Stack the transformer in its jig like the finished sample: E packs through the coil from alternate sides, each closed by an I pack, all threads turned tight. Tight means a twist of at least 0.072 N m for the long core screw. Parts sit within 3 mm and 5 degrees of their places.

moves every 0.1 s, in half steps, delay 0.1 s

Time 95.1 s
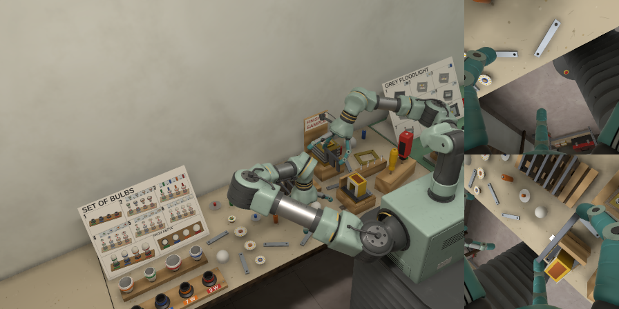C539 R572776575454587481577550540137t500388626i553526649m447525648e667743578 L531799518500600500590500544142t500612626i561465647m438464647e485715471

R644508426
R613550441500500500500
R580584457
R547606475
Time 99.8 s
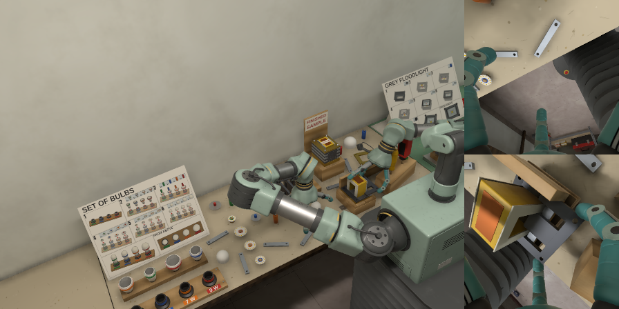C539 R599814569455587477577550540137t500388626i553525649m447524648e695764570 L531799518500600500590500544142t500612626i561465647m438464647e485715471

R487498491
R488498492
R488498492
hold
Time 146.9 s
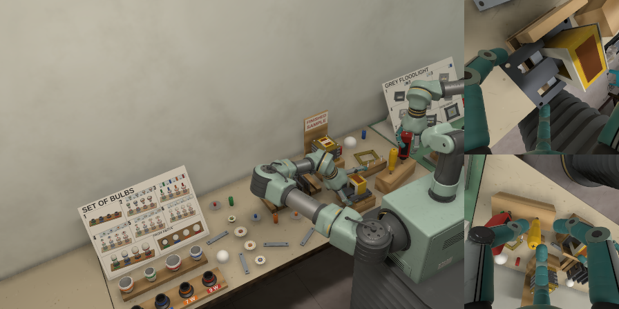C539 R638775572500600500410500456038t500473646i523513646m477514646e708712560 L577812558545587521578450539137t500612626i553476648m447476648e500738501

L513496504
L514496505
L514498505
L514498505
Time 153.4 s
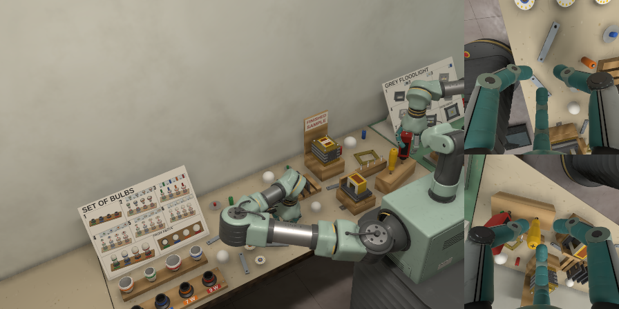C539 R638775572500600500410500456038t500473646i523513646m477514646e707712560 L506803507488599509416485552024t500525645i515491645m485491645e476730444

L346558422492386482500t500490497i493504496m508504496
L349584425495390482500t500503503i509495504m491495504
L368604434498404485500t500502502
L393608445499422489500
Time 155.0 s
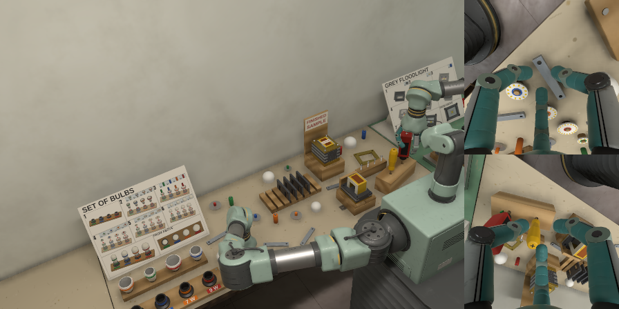C539 R638775572500600500410500456038t500473646i523513646m477514646e707712560 L475827492500600500403500474029t500523646i519489646m481489646e476744425

hold
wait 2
L501508499
L504520498
L504532498
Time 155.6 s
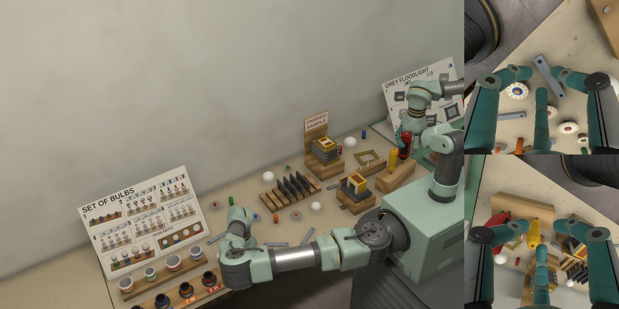C539 R638775572500600500410500456038t500473646i523513646m477514646e707712560 L475827492500600500403500474029t500523646i519489646m481489646e476744426

L504534498
L503526497
hold
hold
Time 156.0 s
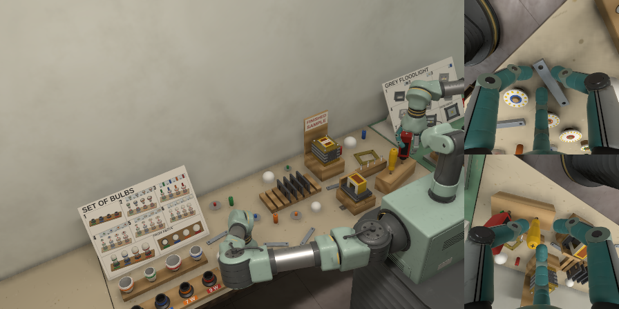C539 R638775572500600500410500456038t500473646i523513646m477514646e707712560 L475832492500600500403500474029t500523646i519489646m481489646e475746427

hold
L501498499m499499500
hold
Lt500496500i497502500m503502500
Li496502500
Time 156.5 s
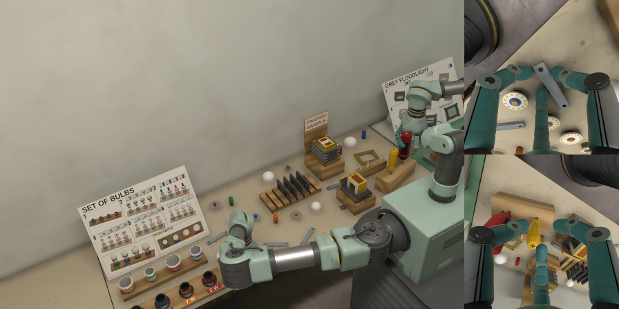C539 R638775572500600500410500456038t500473646i523513646m477514646e707712560 L475833492500600500403500474028t500522646i519489646m481489646e475746427

Lt500495500
Lt500499500i496502500m504502500
Lt500501500i496503500m504502500
Lt500501500i496503500m504503500
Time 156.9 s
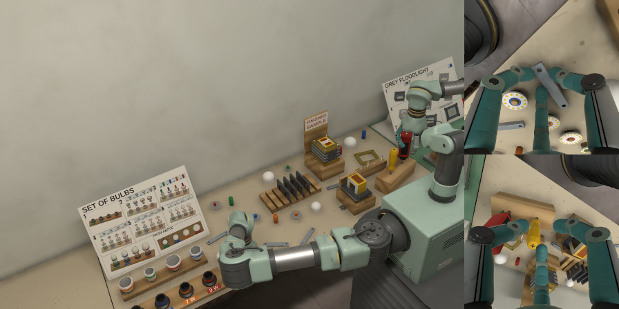C539 R638775572500600500410500456038t500473646i523513646m477514646e707712560 L475833492500600500403500474021t500521647i514491647m485491647e475746427

Li495503500m504503500
Li495503500m505503500
Li495504500m505503500
Li495504499m505503499
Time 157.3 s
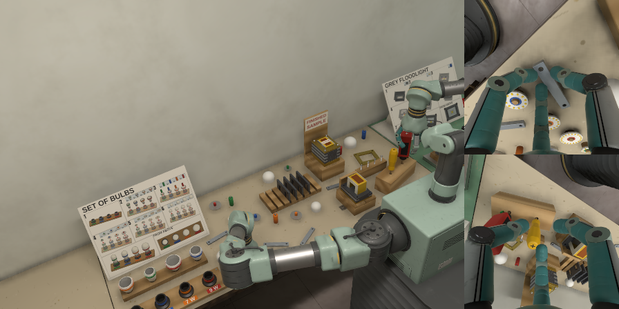C539 R638775572500600500410500456038t500473646i523513646m477514646e707712560 L476833492500600500403500474017t500522647i511493648m488493647e475746427

Li499502499m506504499
hold
Lm505504499
Lt500492497i493505496m507505496
Lt500480490i478513484m521514484
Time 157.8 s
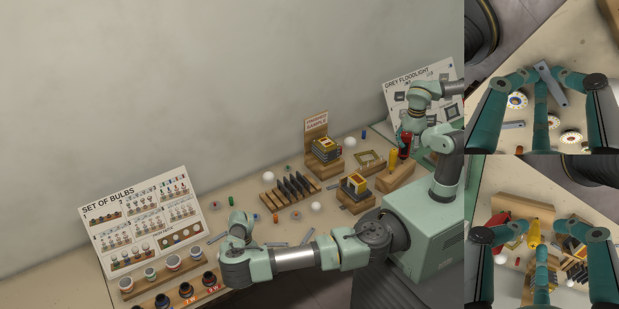C539 R638775572500600500410500456038t500473646i523513646m477514646e707712560 L475833492500600500403500474012t500522647i509494646m493494647e475746427

Lt500469482i467519471m531520469
Lt500467479i467520466m533522464
Lt500468480i467520467m532521465
Lt500476485i469518470m531519468
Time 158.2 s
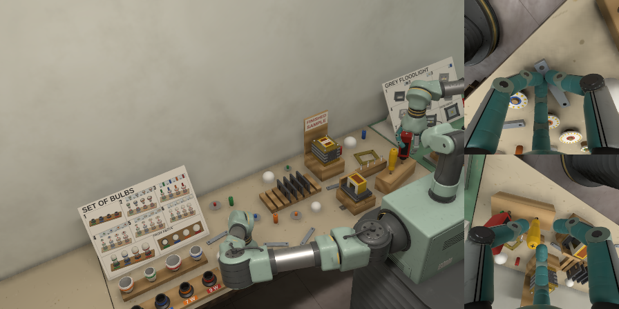C539 R638775572500600500410500456038t500473646i523513646m477514646e707712560 L475832492499600500403499474002t500514644i505496644m496496645e475746427

L501502499501500499500t500475484i468519469m532520467
hold
hold
hold
L501490499i468519468e497492506
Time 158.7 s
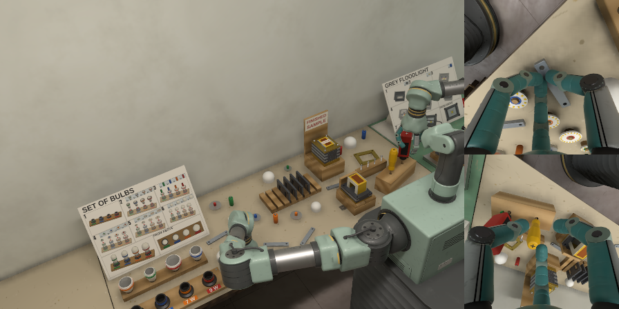C539 R638775572500600500410500456038t500473646i523513646m477514646e707712560 L475832492500600500403500474002t500515644i505496644m496496645e475746427

L501474499
L501444499
L503412500
L508386500
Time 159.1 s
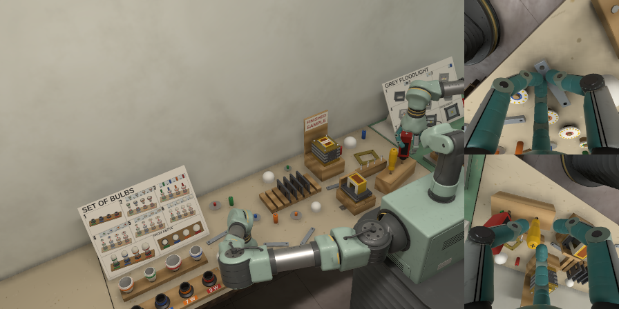C539 R638775572500600500410500456038t500473646i523513646m477514646e707712560 L475827492500600500403500474002t500515644i505496644m496496645e476743425

L519372506
L546366521
L580366537500498500500
L614376556500496500500e496444570
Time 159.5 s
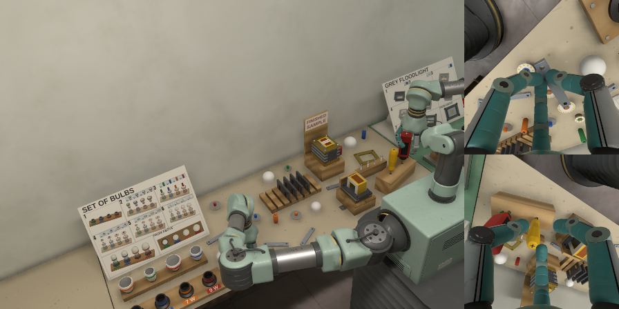C539 R638775572500600500410500456038t500473646i523513646m477514646e707712560 L480808494500600501403500474002t500515644i505496644m496496645e476739424

L637390566499494501500
L653418572497494500500
L659446575499492499500
L663470576499492499500
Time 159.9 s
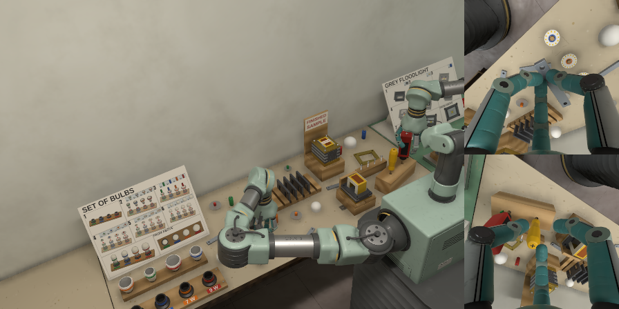C539 R638775572500600500410500456038t500473646i523513646m477514646e707711560 L501794505499600500404499471002t500515644i505496644m496496645e476730439

L662486578501492499500
L663494576501494499500e537484670
L663498576501494499500e550488673
L663498576501494499500e564488673
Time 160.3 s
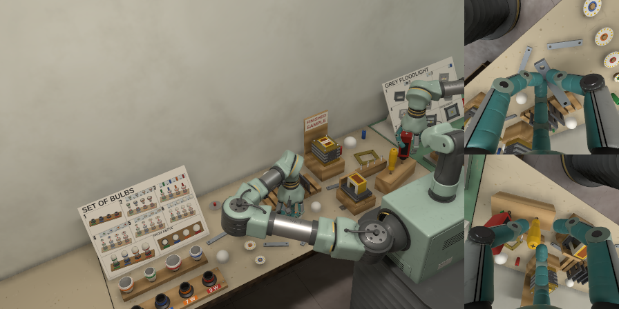C539 R638775572500600500410500456038t500473646i523513646m477514646e707712560 L525792517499600500405499468002t500515644i505496644m496496645e480727464

L663498576501492499500
L663496576501492499500
L662496578501492499500
L662496578501492499500
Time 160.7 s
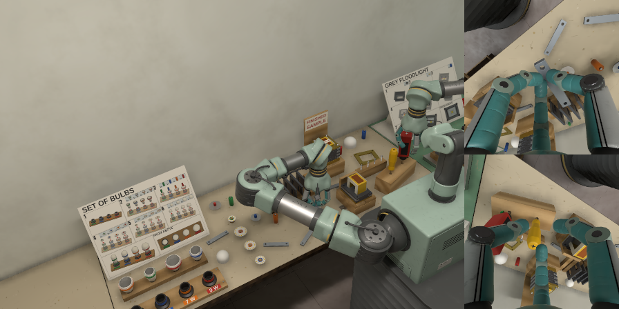C539 R638775572500600500410500456038t500473646i523513646m477514646e707712560 L550792529499600500407499464002t500515644i505496644m496496645e492726489

L662498578501492499500
L662498575
L662498575501494499500
L662498575501494499500
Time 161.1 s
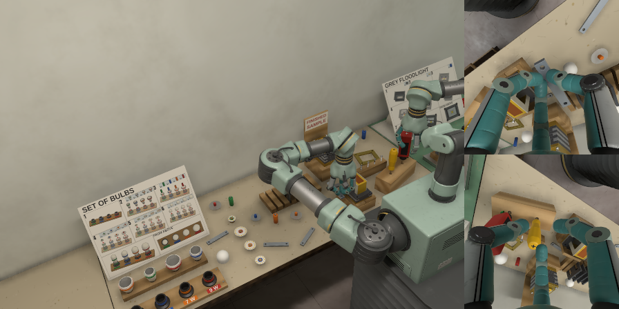C539 R638775572500600500410500456038t500473646i523513646m477514646e707712560 L574792541499600500408499461002t500516645i505496644m496496645e512727510

L659496575501492499500
L650496570
L633500562501494499500
L601512546
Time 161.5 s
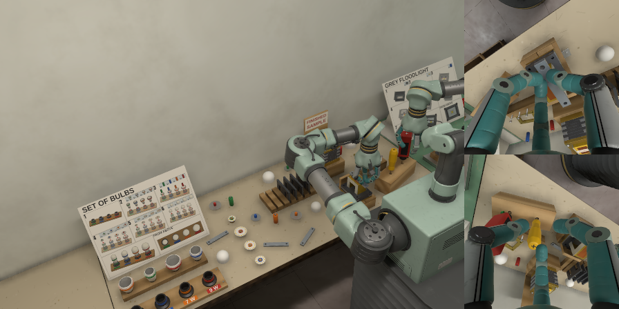C539 R638775572500600500410500456038t500473646i523513646m477514646e707712560 L597792552500600499410499457003t500516645i505496644m496496645e534728523

L568530529
L535556515503498500500
L514576505
L503574500
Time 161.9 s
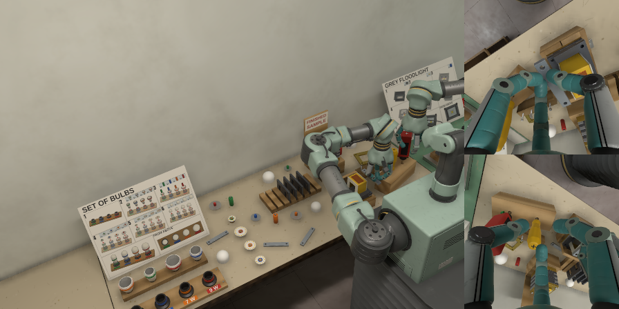C539 R638775572500600500410500456038t500473646i523513646m477514646e707712560 L606799556500600500410500456003t500516645i505496644m496496645e543733526

L501560499
L500536497
hold
hold
